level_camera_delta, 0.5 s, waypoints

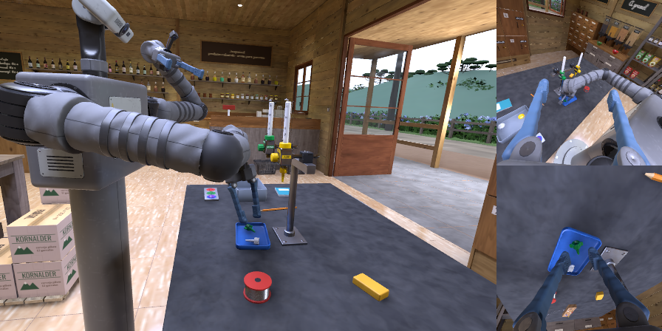R 20 344 781, 26 94 -21, 79 -9 61, 39. L -231 -119 992, 68 33 -65, -66 -12 -74, 124. Camera 400, 1 22 97, 100 -4 0

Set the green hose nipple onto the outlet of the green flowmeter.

R499535497 L500500500
